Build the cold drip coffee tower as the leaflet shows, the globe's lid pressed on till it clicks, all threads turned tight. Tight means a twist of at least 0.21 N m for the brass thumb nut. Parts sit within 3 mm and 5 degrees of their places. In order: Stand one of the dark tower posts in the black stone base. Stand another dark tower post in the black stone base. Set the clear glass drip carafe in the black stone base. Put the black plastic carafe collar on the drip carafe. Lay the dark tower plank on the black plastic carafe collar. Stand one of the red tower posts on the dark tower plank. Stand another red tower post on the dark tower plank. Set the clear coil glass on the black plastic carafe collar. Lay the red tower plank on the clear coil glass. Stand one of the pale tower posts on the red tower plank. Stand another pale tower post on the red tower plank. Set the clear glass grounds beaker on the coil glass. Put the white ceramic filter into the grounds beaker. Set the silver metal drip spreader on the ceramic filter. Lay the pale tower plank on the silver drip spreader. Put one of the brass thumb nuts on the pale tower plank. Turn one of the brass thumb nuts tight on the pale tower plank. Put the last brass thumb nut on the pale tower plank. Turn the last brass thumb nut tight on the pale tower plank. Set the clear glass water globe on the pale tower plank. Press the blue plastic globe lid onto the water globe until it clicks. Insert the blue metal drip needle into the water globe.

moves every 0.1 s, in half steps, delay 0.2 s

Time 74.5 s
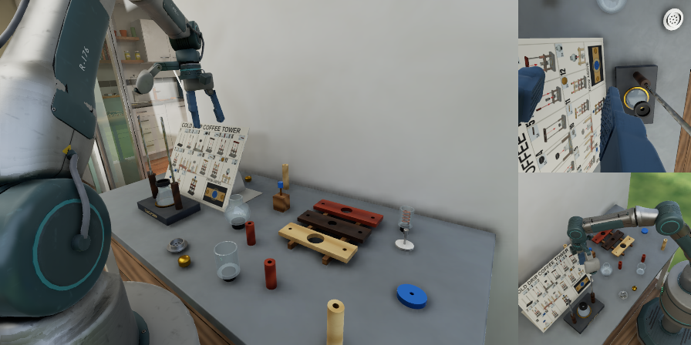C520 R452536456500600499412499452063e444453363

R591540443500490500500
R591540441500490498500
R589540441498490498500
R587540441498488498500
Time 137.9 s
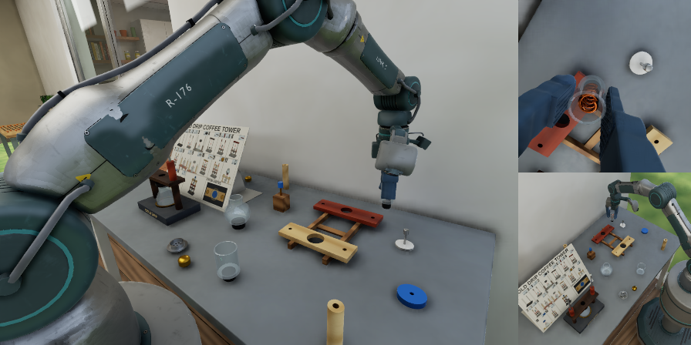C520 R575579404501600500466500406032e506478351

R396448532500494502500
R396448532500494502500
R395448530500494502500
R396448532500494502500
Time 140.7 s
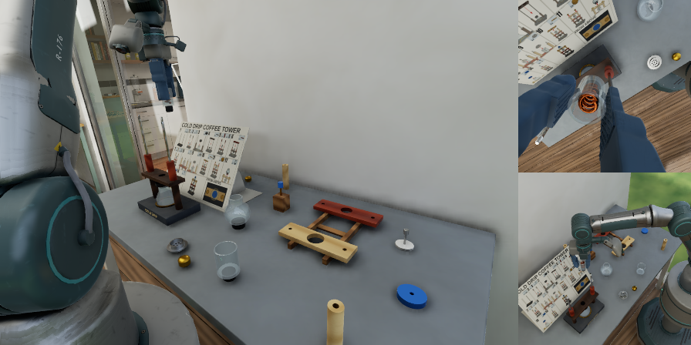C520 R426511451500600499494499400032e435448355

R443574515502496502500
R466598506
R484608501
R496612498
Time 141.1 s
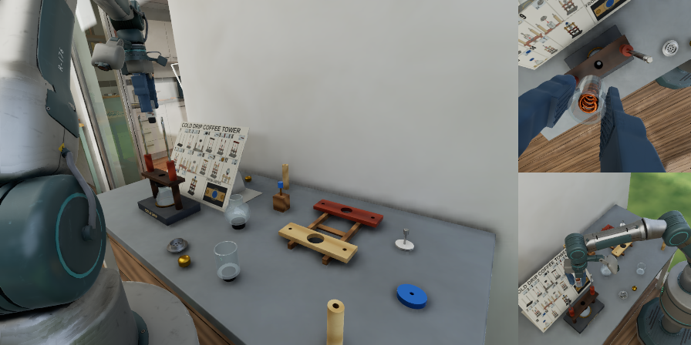C520 R411522455500600499498499400032e428453362

R500610496
R502604496
R502594496
R500572496
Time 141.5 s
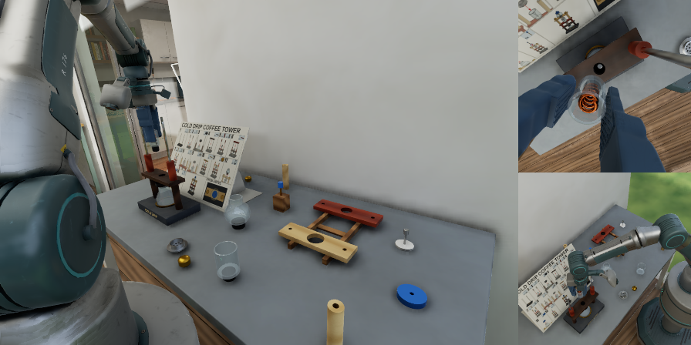C520 R409546456499600499498499400032e427456365

R500550496
R500522498
hold
hold
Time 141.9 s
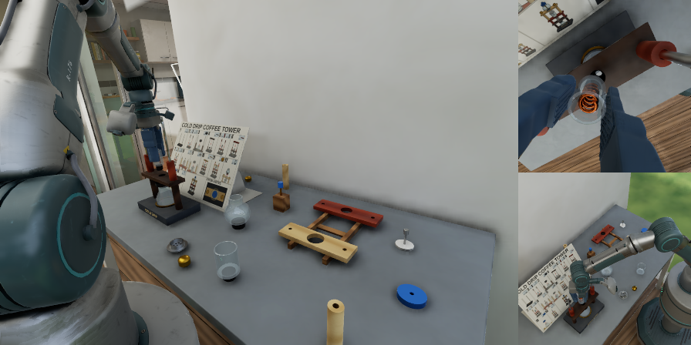C520 R409560456500600500498499400032e426459368

R502496496
hold
R504500494
R506502492
R506504492
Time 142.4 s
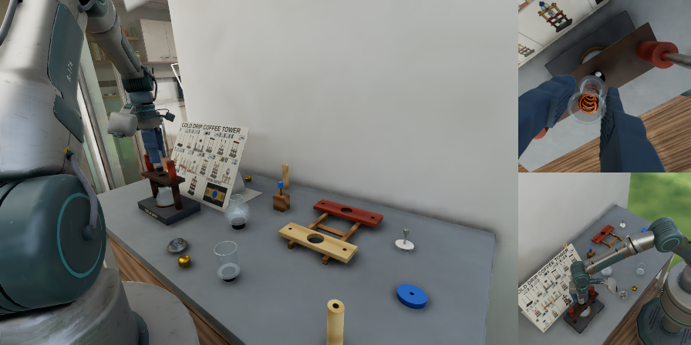C520 R410560456499600500498500400032e426459369

R504506494
R502508496
R502510496
R502508498
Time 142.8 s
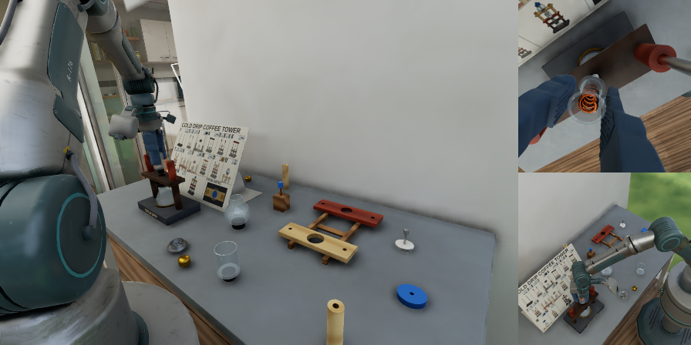C520 R410562455499600500498500400032e426459368

R500508498
R500508498
R500508496
R502508496
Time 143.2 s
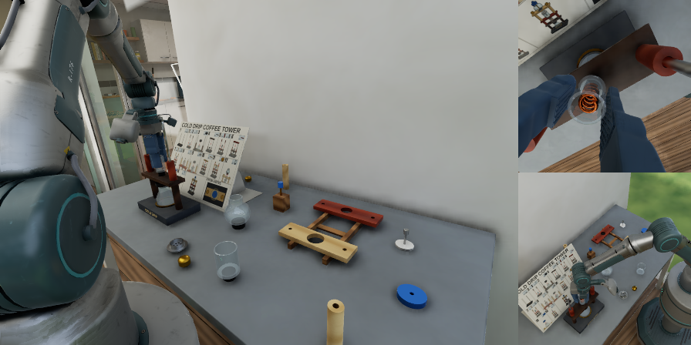C520 R410565455499600500498500400032e426460369

R500508498
R500508498
R500508498
R502508498
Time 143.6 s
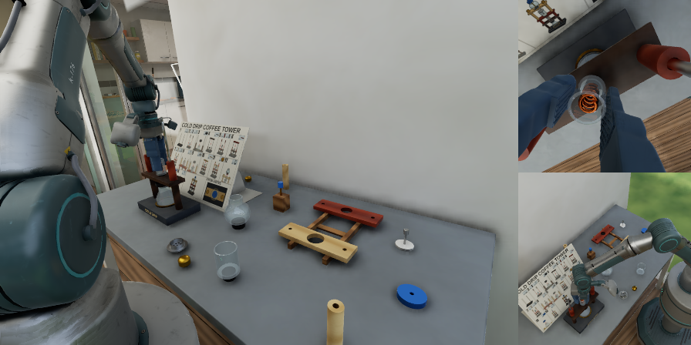C520 R410567455499600499497499400032e426460370

hold
R500502496
R500498498
hold
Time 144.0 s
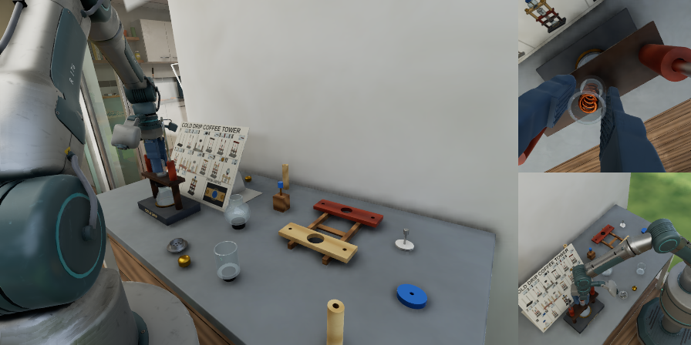C520 R411568455499600500498500400032e426461371

hold
hold
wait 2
R502496496500500500508
R502498494500498500513
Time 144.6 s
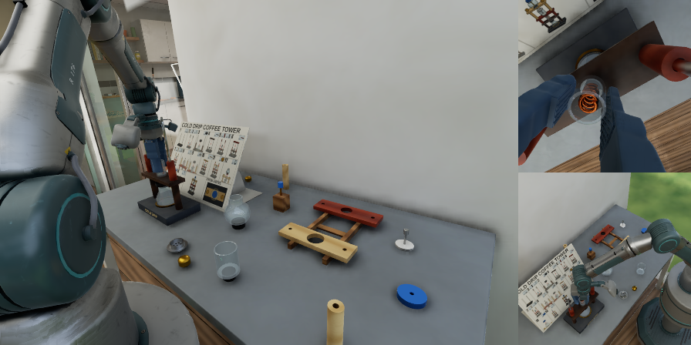C520 R410568455499600500497500400032e426461371

hold
R500496496500500500500
hold
hold
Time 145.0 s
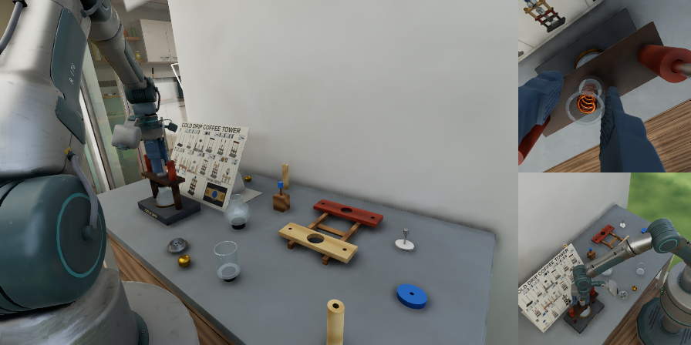C520 R411568454499600500498500400046e426461370

hold
hold
hold
R504498496
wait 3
R500478494
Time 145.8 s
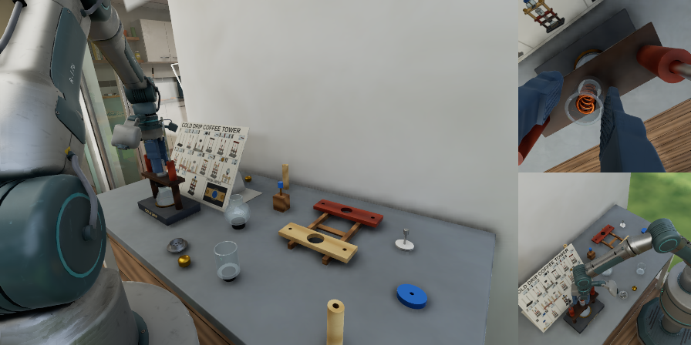C520 R411568454499600500498500400046e426461370

R500454494
R500426494
R502408496
R502394498
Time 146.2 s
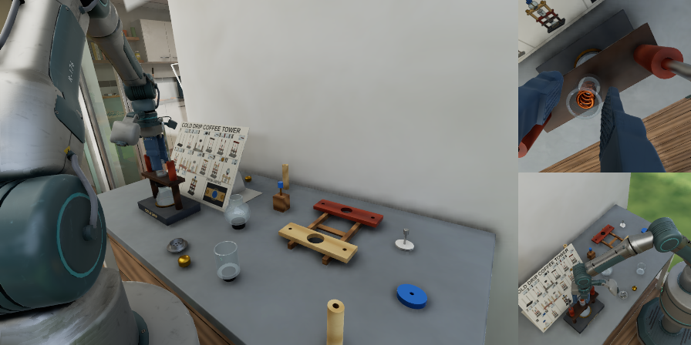C520 R411564454499600500498500400046e426459368

R502390496
R500388498
R502386498
R508384498500502500500
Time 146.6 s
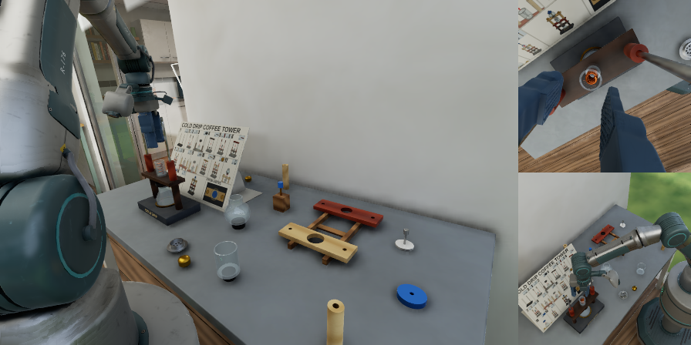C520 R411544453499600500498500400046e427454363

R518388493500504500500
R536406490500506498500
R555432485500508498503
R579470482498512500500
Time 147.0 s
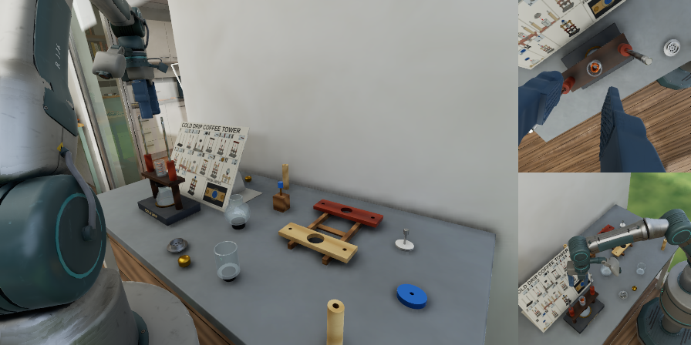C520 R412521453499600500497500400046e429451359

R595504475498514500505
R601534475500514498500
R597548473500514498500
R595558475500514498500
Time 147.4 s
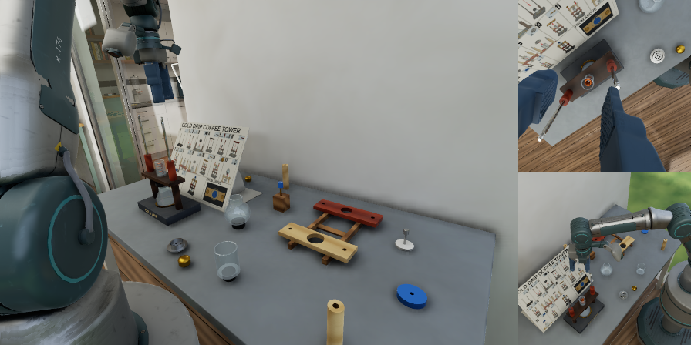C520 R427514450499600499490499401051e434448355

R595560475500514498503
R595560475500512498500
R595558475500512498500
R595560475500514498500
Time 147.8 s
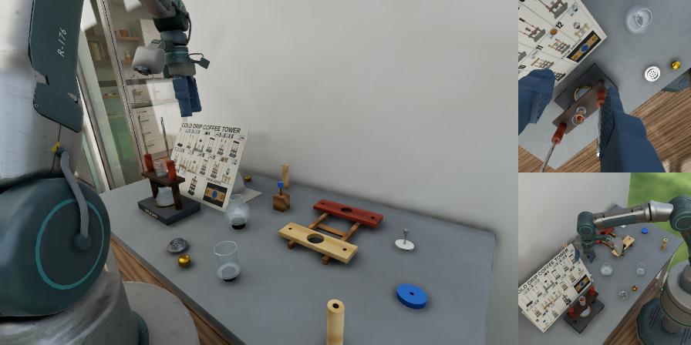C520 R447525445500600499479499402054e441446352

R595560475500514498503
R595560475500514498500
R595558477500514498500
R593558475500514498500
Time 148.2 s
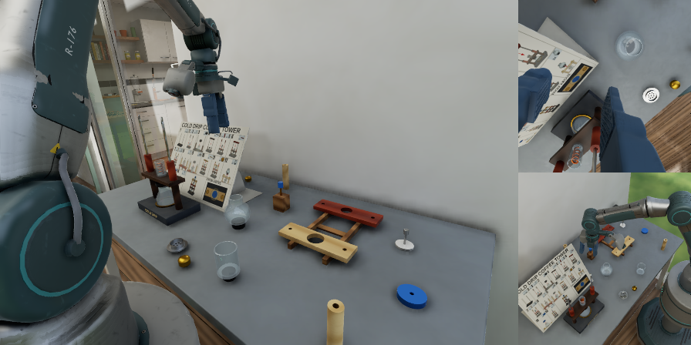C520 R467538441500600499470499405057e448447352

R593558475500514498500
R593560475500514498500
R595560477500514498504
R595560477500512498500
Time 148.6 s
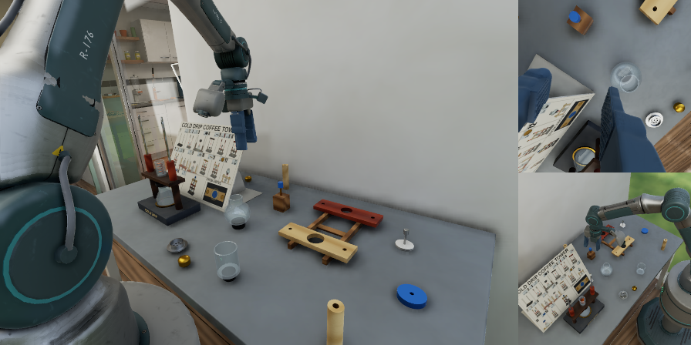C520 R486551436501600498461499408057e457449354

R593558477500512498505
R593558477500514498500
R593558477500514498500
R593560477500514498500
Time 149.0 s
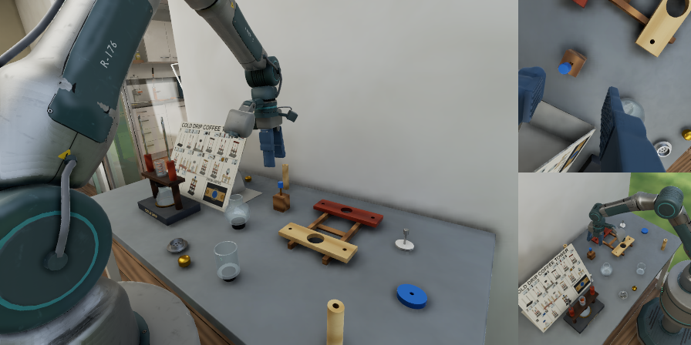C520 R506564432501600498452499412062e467455358

R593560477502514498503
R593560477502514498500
R593558477500514498500
R589558479500512496500
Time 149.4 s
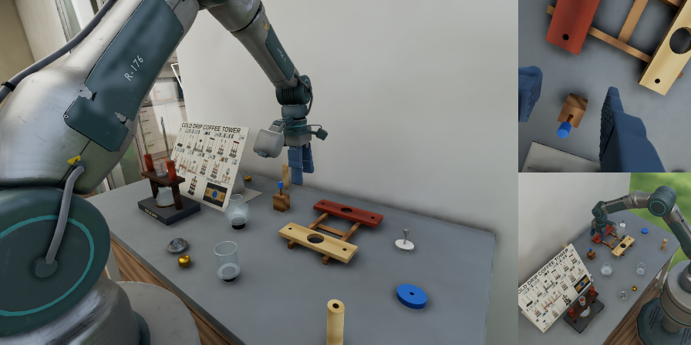C520 R526577428501600498443499418065e479463361

R581554482500512496500
R561540485500510498500
R543524488500506498503
R520510493500502498503
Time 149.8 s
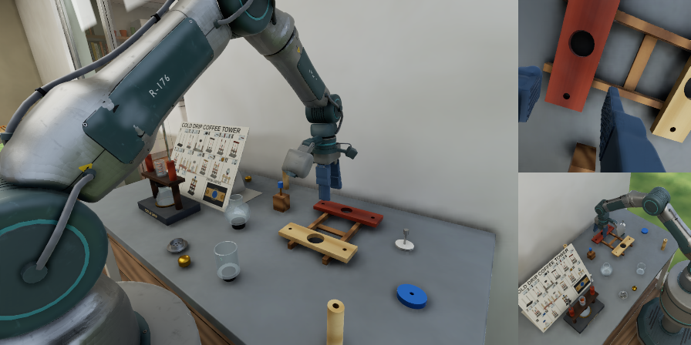C520 R544590424502600498436499423065e491473363

R506502498500502498503
hold
hold
hold
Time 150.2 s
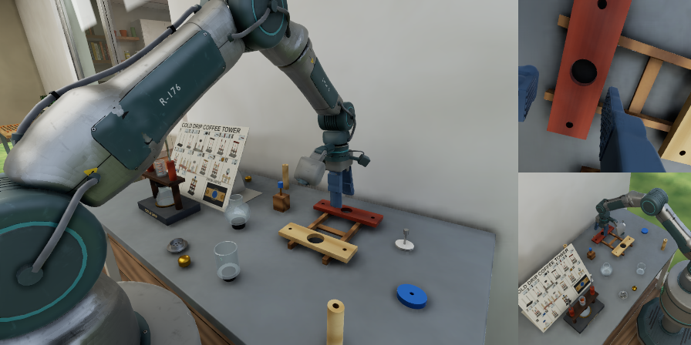C520 R550594422502600497434499425068e495477364

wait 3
R496496500
R494496500
hold
hold
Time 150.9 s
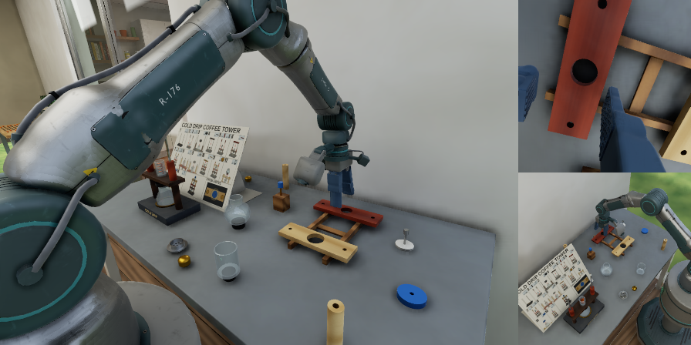C520 R550594422502600497433499425068e495477364

hold
R498514500502500500500
R498530500502502500500
R498542498502502500500
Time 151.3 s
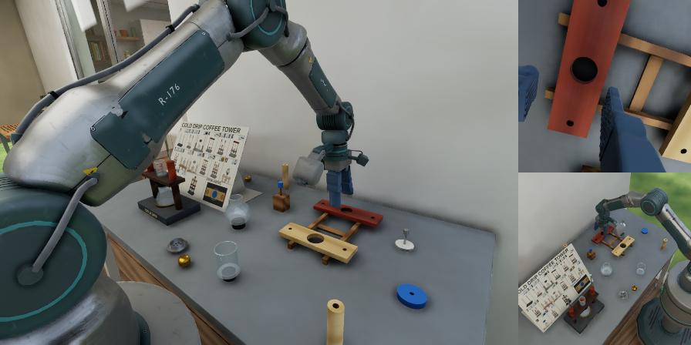C520 R550594422502600497433500425068e494477364

R500542498
R500534500
R500524502
hold
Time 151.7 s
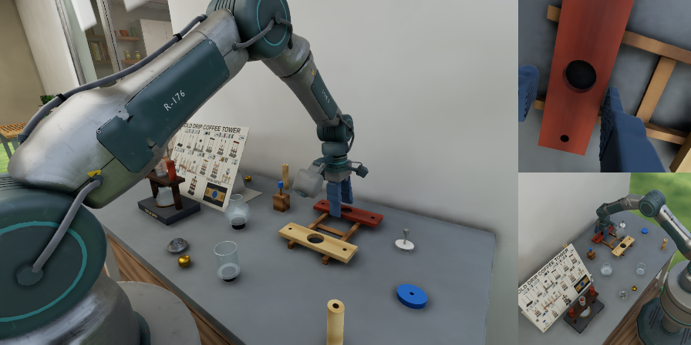C520 R550602422502600498433500426068e496481366

hold
R498496498
R498498498500500500481
hold
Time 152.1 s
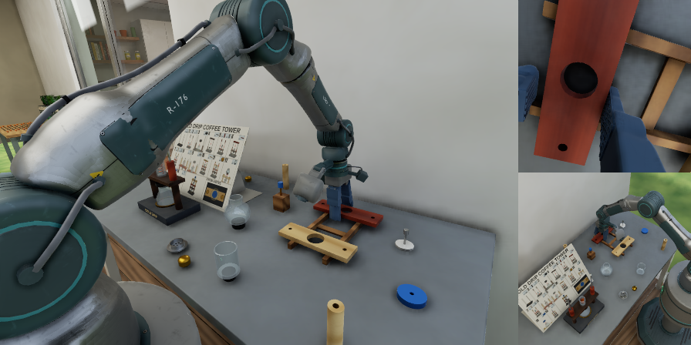C520 R550605423502600498433500426068e497483366

hold
hold
hold
hold
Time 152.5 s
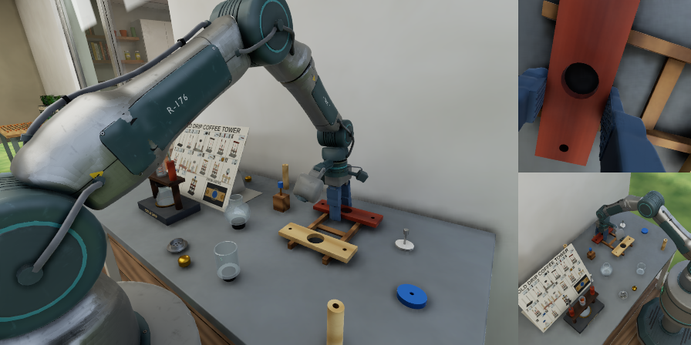C520 R550605423502600498433500426057e497483366

R498492500
R498480500
R500464500
R500450498
R498450498
R498460498
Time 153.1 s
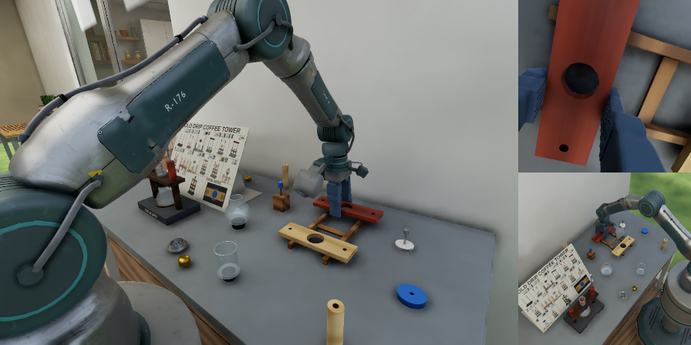C520 R550600423502600498433500426057e496481366

R498474500
hold
hold
hold
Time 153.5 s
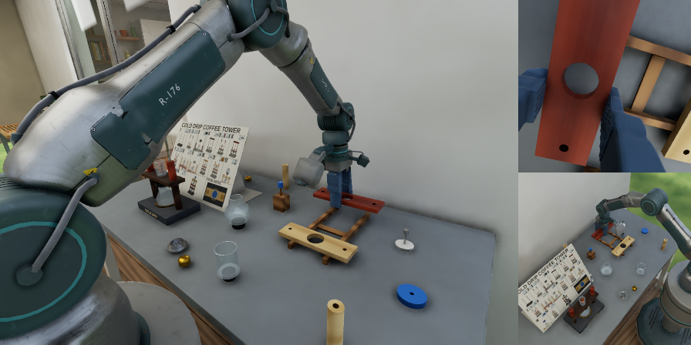C520 R550594423502600498433500426057e495477364

hold
R498478498
R496456500
R490424501
R480408503
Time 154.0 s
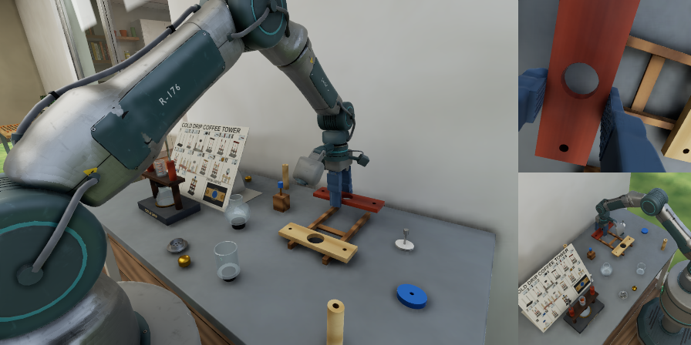C520 R550593423502600498433500426057e495477364

R466396506
R454398508
R439404513
R427414516
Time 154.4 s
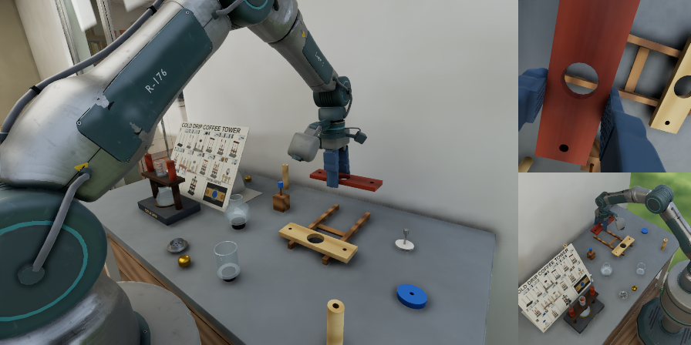C520 R547576424502600499433501426057e489468360

R415428518
R407438521
R399448521500500500500
R397454521
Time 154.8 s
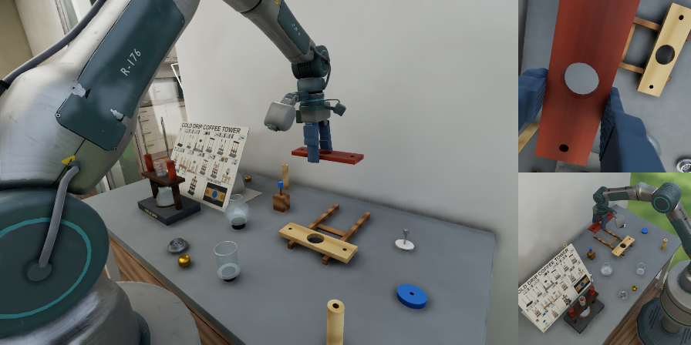C520 R532558427503600499433501426057e478458356

R397458521
R397458523
R397456523
R397456521
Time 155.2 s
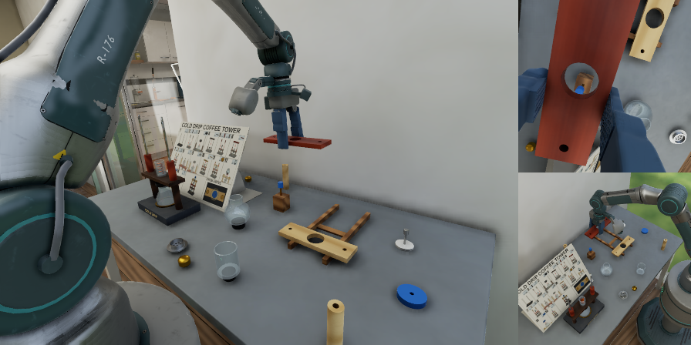C520 R512548432503600498433501426057e467452353

R399456521
R397458521
R397456523
R399458521
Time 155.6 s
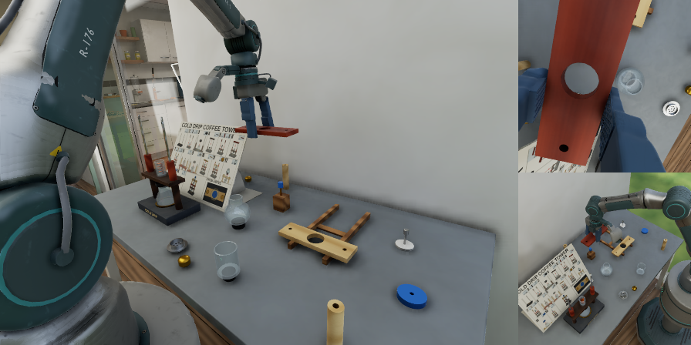C520 R490540436503600498433501426057e457448352

R399456521
R399458521
R397456523
R399458521500502502500
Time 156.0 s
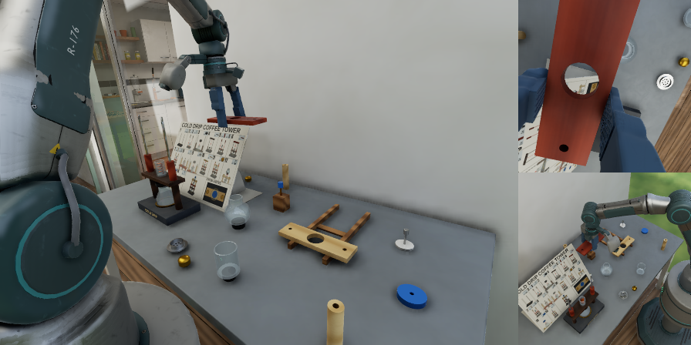C520 R469532441503600498433500426057e448446351

R399458521
R399458521
R399456521
R399456521
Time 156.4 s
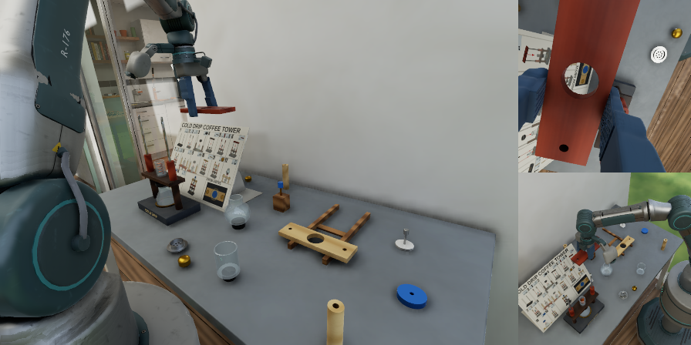C520 R448523446503600498432500427057e441447353

R399460521
R399466521
R399478521
R403492521
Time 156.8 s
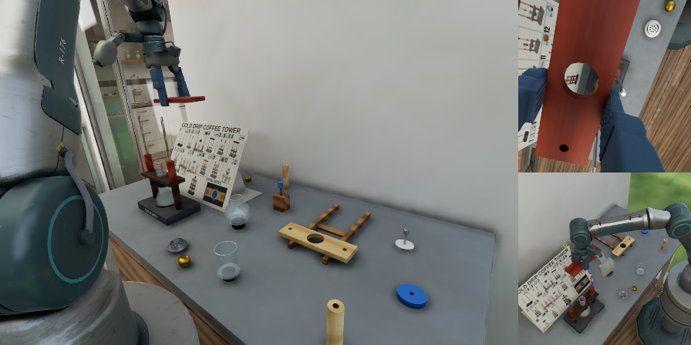C520 R426515451503600497432500426057e433450358

R419520516
R441542511
R466548504
R486538501
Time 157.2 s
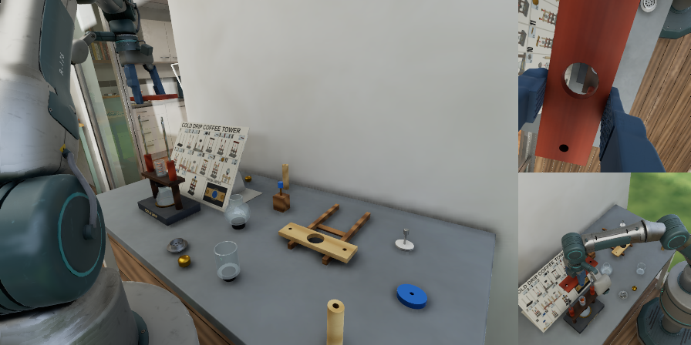C520 R407514456503600497432500426057e425456364

R498520496
R502506496500500500500
hold
hold
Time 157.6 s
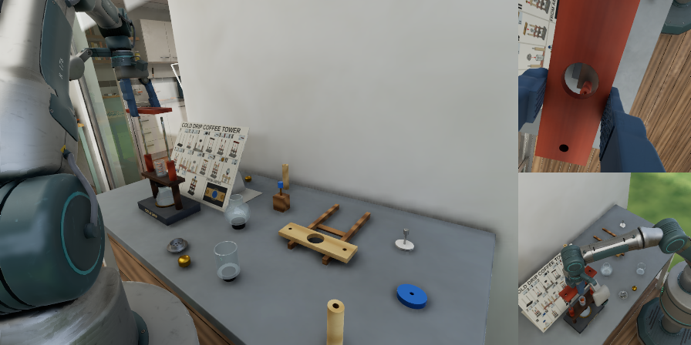C520 R402523457502600497432499426057e423457366

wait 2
R502496496
R504496496
hold
R502496496
hold
